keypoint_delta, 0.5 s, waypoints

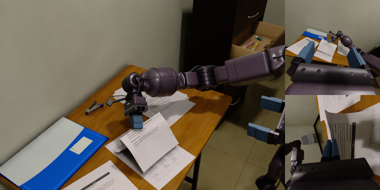R -36 795 847, 10 58 -81, -48 74 47, 2. L 290 526 592, -84 7 54, 53 -15 84, 94. Camera 1674, -1 61 79, 100 2 0

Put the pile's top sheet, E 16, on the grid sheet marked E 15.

R552519449456554543454538545 L500500500
